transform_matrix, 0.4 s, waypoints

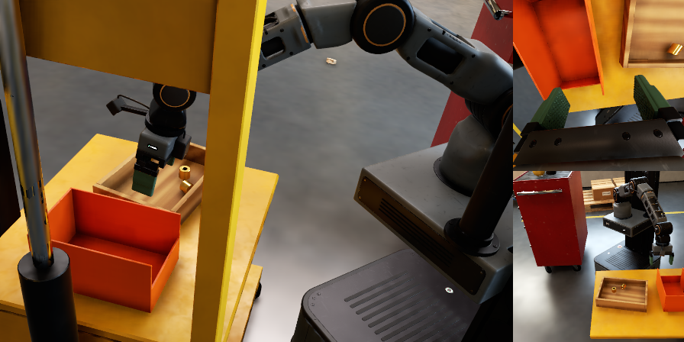R 353 552 207, 13 12 -98, 70 -71 1, 94. Camera -367 872 757, 66 -51 -56, -54 -83 12
matrix: 0.700 0.702 0.130 0.353 0.692 -0.712 0.117 0.552 0.175 0.008 -0.985 0.207; gripper: 0.094

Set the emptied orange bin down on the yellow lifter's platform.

done
